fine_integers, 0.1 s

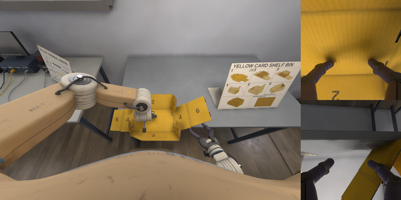R 282 -269 854, 88 13 -45, -10 99 8, 69, tips 0 -43 146, 0 42 147. L 354 25 819, 35 -1 -94, 0 100 -1, 70, tips 0 44 146, 0 -43 146. Base. Head 0 57. Camera 82 -1 1436, 54 0 -84, 0 -100 0
28164,-26916,85379,-587,20413,1448,6874,0,-4308,14644,0,4226,14683,35386,2544,81869,46,27851,-109,7010,0,4356,14591,0,-4314,14640,0,0,0,-13,9950

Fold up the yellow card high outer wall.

28767,-24904,86900,-1201,20956,2643,6894,0,-4329,14645,0,4227,14602,35226,2486,81017,50,27946,-3,8864,0,4505,14623,0,-5852,14745,-5,12,1,-14,9946
